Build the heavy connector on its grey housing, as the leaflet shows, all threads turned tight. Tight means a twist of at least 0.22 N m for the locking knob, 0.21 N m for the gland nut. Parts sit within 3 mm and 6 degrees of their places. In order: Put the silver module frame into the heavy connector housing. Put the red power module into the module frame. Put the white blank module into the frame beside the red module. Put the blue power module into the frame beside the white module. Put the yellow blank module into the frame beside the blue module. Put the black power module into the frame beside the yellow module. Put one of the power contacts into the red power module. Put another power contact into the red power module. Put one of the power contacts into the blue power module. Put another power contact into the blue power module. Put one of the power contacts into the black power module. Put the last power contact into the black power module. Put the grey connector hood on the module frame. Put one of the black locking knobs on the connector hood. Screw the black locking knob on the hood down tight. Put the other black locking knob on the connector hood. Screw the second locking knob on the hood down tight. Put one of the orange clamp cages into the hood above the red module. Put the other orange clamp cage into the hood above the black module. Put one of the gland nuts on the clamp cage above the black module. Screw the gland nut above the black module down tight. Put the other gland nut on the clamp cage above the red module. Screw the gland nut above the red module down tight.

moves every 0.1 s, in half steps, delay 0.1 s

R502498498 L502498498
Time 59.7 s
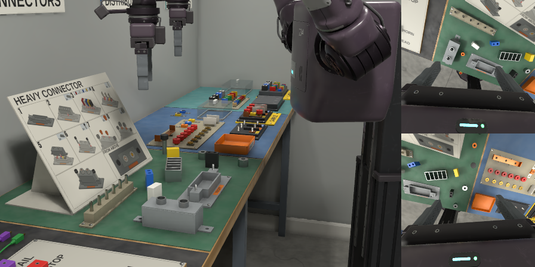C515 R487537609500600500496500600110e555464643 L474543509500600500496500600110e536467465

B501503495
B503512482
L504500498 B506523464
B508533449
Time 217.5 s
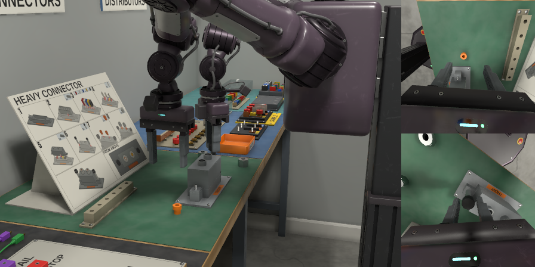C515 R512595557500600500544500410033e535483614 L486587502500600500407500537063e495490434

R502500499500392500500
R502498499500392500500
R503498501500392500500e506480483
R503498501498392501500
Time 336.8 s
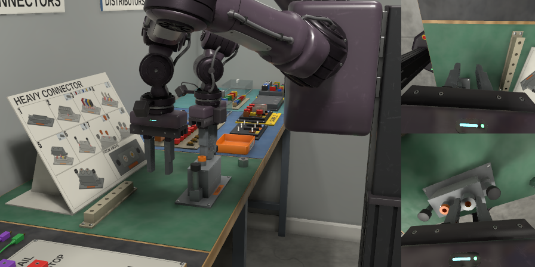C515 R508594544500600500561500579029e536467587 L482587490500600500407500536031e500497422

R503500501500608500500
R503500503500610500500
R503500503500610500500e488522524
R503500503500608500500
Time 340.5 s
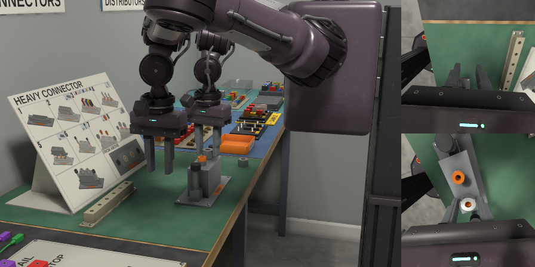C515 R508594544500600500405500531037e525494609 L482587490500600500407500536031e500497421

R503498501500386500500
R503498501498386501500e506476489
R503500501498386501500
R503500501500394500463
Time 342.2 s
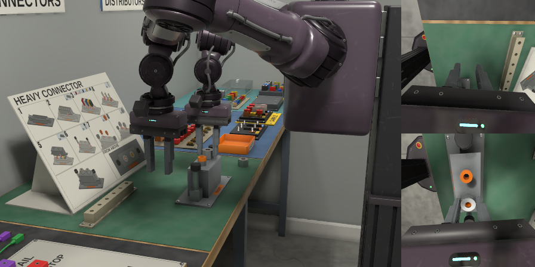C515 R508594544500600500407500536029e525494609 L482587490500600500407500536031e500497421

R503498501500566500500
hold
R502498499498506501500
hold
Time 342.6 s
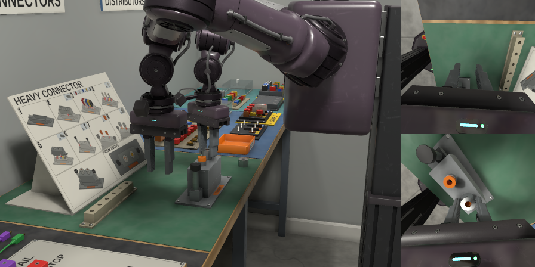C515 R508594545500600501435500576030e524498611 L482587490500600500407500536031e500497421

hold
R502498499500550500500e498506501
R502498499500592500510
R503500501500568500507
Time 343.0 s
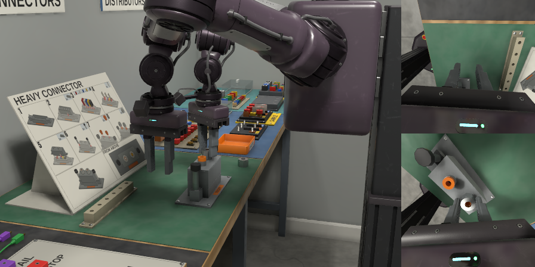C515 R508594544500600500447500585031e524498611 L482587490500600500407500536031e500497421

hold
hold
hold
hold
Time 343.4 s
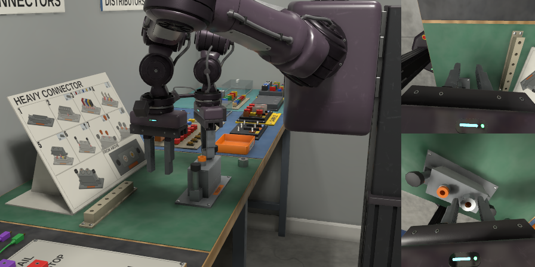C515 R508594544500600500474500597038e524500611 L482587490500600500407500536031e500497421

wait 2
R503476501e508478499 L501498491
R503458503500496500511e516462502 L497498480
R507464512500474500500e521466511 L493498466
R511480524500446500500e523478521 L491498459
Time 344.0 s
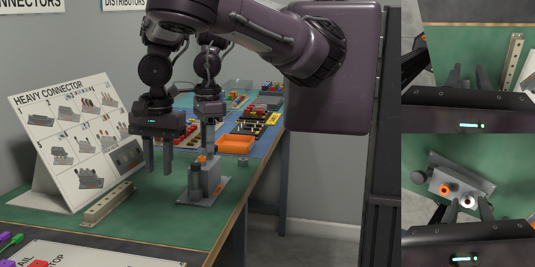C515 R508590545500600500473500596038e526496612 L482587487500600500407500536031e501497419

R512492536500426500500e527484526 L490498463
R512502543500412500500e529486530 L493498471
R511508545500408500500e527494530 L497498482
R511510545500406500500e526496529 L498498490
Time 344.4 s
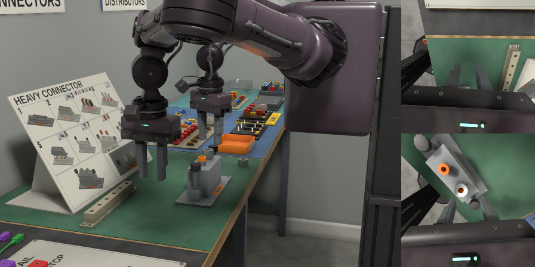C515 R510588553500600500422500563049e533491619 L479587479500600500407500536031e506501412

R515512544500406500500e529490525
R515512544500406500500
R515514544500406500500
R513516544501406502500
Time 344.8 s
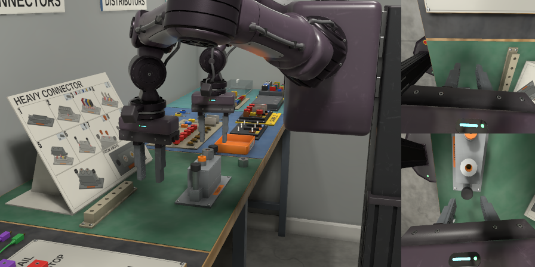C515 R512591561500600500400500505049e538490623 L479587478500600500407500536031e507501412

R513516544501406502500e528496522
R512516543500406500500e526494518
R512516543500406500500
R512518543500406500500e527522530
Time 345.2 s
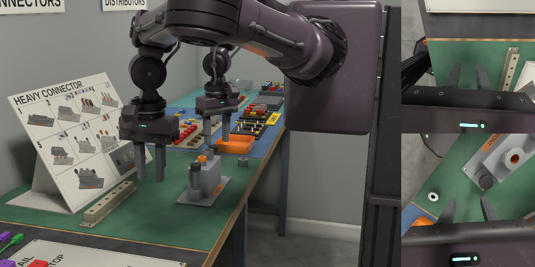C515 R514594571500600500421500438049e545489629 L479586478500600500407500536031e507501412

R513518544500406500500e528534534
R513520544500406500500e531538535
R513520544501406502500e530536529
R514520542501406502500e532538528
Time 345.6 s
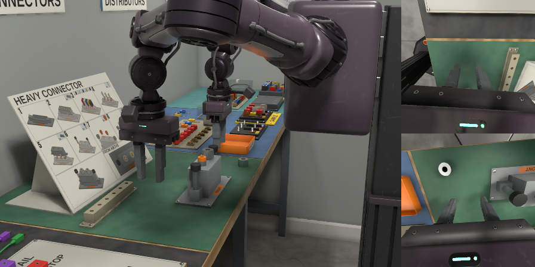C515 R517599580500600500481500402049e552496636 L479587478500600500407500536031e507501412

R512518536500416500500
R510518531500428500500
R507516525501444502500e521524516 L502500499
R505514519500458500500e516526513
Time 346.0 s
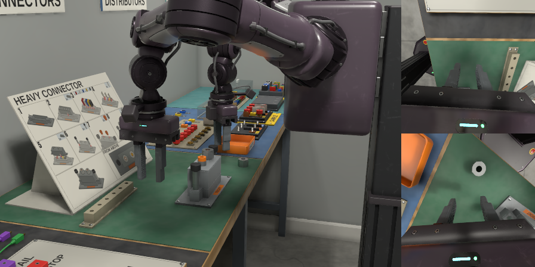C515 R519604589500600500548500412049e560503643 L479586478500600500407500536031e507501412

R505510513500472500500e506514504
R503506507500484500500e501506502
R503504501
hold
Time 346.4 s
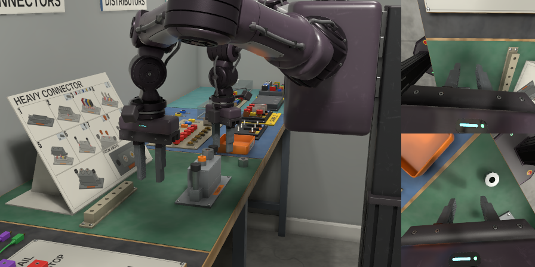C515 R519606592500600500563500422049e561505644 L479587478500600500407500536031e507501412

hold
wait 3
R501498497
hold
hold
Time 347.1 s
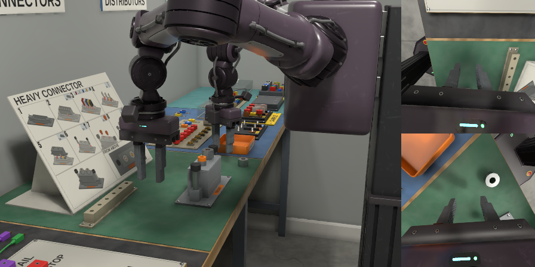C515 R519606591500600500563500423049e561505644 L479587478500600500407500536031e507501412

hold
B496500500
B483500500
B469501500
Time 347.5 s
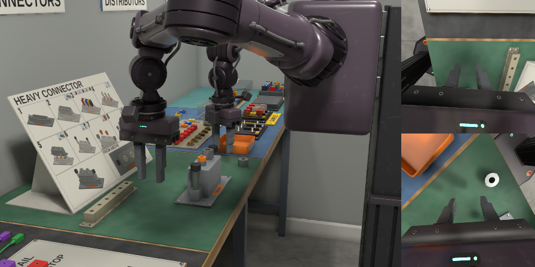C515 R520606591501600500563499423049e561505643 L479587478500600500407501536031e507501412

B463501500
B468501500
B482501501
hold
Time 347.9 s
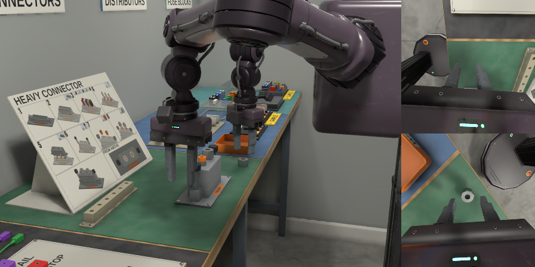C515 R537605586499600500563501423049e576505639 L497586472499600500407499536031e522501407

hold
hold
hold
hold
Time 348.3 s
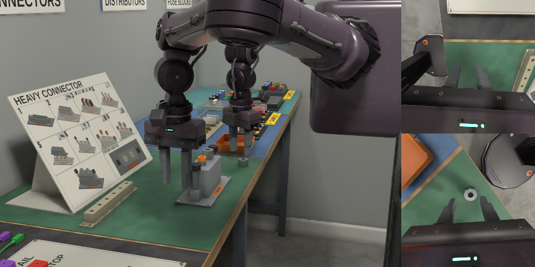C515 R532607587501600499563499423049e575505639 L492587473501600499407501536031e521501408

hold
hold
hold
hold
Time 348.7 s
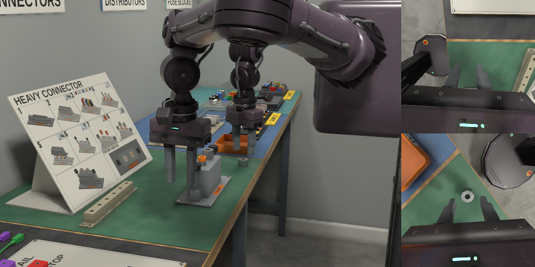C515 R534606586500600500563500423049e575505639 L494586473500600500407500536031e522501407

R502504499500514500500
R504508500500528500500
R504510500500532500500
R503510501501532502500
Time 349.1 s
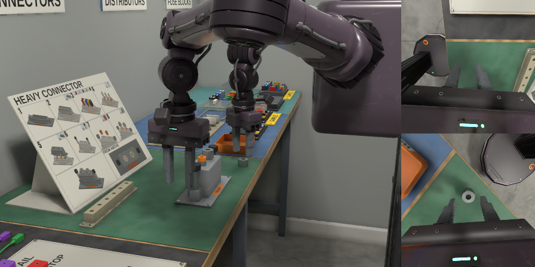C515 R534607587500600500552499415049e575506639 L494587473500600500407500536031e522501407

R501510502501534502500
R502512499500532500500
R502522499500518500500
R502528499e492528501
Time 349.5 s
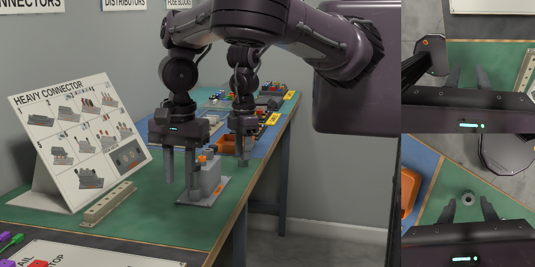C515 R534611587500600500531500405049e574509639 L494587473500600500407500536031e522501407

R503522501
R503510501500500500500
R502502499
hold
